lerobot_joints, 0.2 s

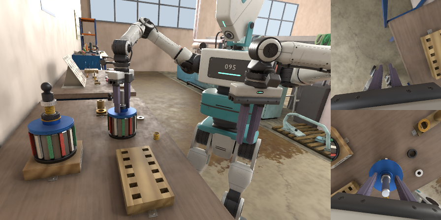R joints -33 131 22 99 -57 69 -77, 449 -373 129, 0 0 -100, -99 -17 0, 65. L joints 107 34 -96 94 -75 93 -85, 476 154 157, 0 0 -100, 59 -80 0, 22. Torso joints 342. Base. Camera 1049 208 419, -81 -48 -33, -53 85 6
{"right_j1.pos": -32.9, "right_j2.pos": 131.3, "right_j3.pos": 22.2, "right_j4.pos": 99.2, "right_j5.pos": -57.4, "right_j6.pos": 69.4, "right_j7.pos": -76.9, "right_grip.pos": 50, "left_j1.pos": 107.5, "left_j2.pos": 34.4, "left_j3.pos": -95.9, "left_j4.pos": 93.7, "left_j5.pos": -75.5, "left_j6.pos": 93.3, "left_j7.pos": -84.6, "left_grip.pos": 17, "t1.pos": 341.7, "forward.pos": 0.0, "left.pos": 0.0, "turn_left.pos": 0.0}

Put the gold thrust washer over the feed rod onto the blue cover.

{"right_j1.pos": -31.7, "right_j2.pos": 131.4, "right_j3.pos": 22.5, "right_j4.pos": 98.8, "right_j5.pos": -56.7, "right_j6.pos": 70.9, "right_j7.pos": -77.2, "right_grip.pos": 50, "left_j1.pos": 107.5, "left_j2.pos": 34.4, "left_j3.pos": -95.9, "left_j4.pos": 93.8, "left_j5.pos": -75.5, "left_j6.pos": 93.3, "left_j7.pos": -84.6, "left_grip.pos": 17, "t1.pos": 341.8, "forward.pos": 0.0, "left.pos": 0.0, "turn_left.pos": 0.0}
